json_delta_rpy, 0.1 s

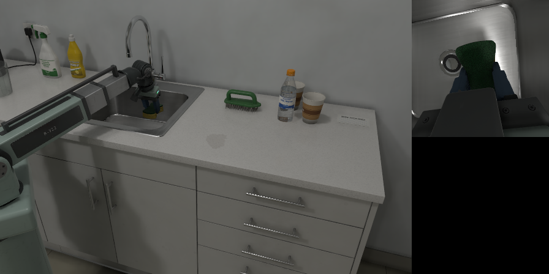R 687 330 888, 20 20 -96, 71 -71 0, 41. Camera 266 -1102 1617, 37 77 -51, 90 -43 0

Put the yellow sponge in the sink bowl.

{"arm": {"position": {"x": 0.0, "y": -0.2, "z": -22.9}, "grip": 0.41}}
